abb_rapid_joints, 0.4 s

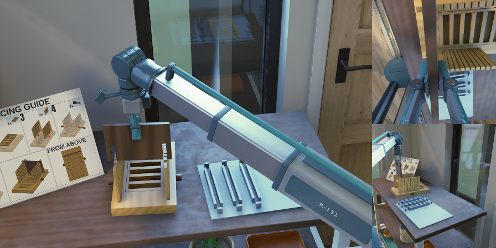R joints 43 106 178 172 0 -106 -36, 621 -527 275, 0 1 -100, -12 -99 -1, 9. Torso joints 649. Base. Camera 591 770 1208, -7 -81 -58, -99 12 -4
MoveAbsJ [42.8,106.0,177.6,171.6,0.4,-106.1,-35.8], vmax, fine, tool0;
g_MoveTo 9.2;
Set_torso [648.9];
Set_base [0.0,0.0,0.0];

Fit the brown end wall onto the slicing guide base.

MoveAbsJ [42.8,105.3,176.2,170.3,0.4,-105.5,-37.1], vmax, fine, tool0;
g_MoveTo 0.4;
